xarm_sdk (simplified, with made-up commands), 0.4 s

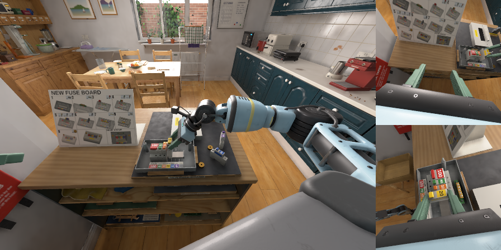R 528 -86 125, 20 62 -76, 95 -31 0, 44. L 453 307 300, 61 -28 -74, -42 -91 0, 62. Base. Head -20 40. Camera 157 -28 532, 72 -26 -64, -33 -94 0
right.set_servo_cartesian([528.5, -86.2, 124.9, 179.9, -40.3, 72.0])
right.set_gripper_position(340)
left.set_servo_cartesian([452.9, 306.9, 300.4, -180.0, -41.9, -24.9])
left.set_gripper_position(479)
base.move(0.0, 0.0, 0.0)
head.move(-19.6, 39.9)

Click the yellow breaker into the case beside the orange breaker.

right.set_servo_cartesian([535.5, -79.4, 104.0, 180.0, -39.8, 71.5])
right.set_gripper_position(264)
left.set_servo_cartesian([452.7, 306.9, 300.6, -180.0, -41.9, -24.9])
head.move(-19.4, 39.9)
